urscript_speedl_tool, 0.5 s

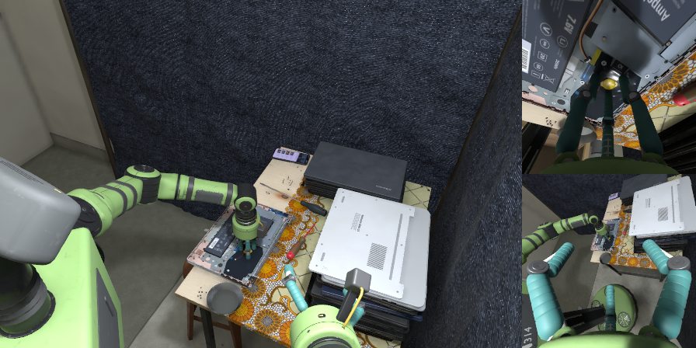R 77 530 337, -3 45 89, 99 -9 8, 102. L -40 971 782, 1 100 0, 82 -1 58, 34. Camera 994, 0 64 77, 100 0 0

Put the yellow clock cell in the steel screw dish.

speedl(in_tool([0.000, 0.000, 0.000, 0.00, 0.00, 0.00]), a=5) # right
rq_move(0) # right
speedl(in_tool([0.000, 0.000, 0.000, 0.01, 0.00, 0.00]), a=5) # left
rq_move(221) # left
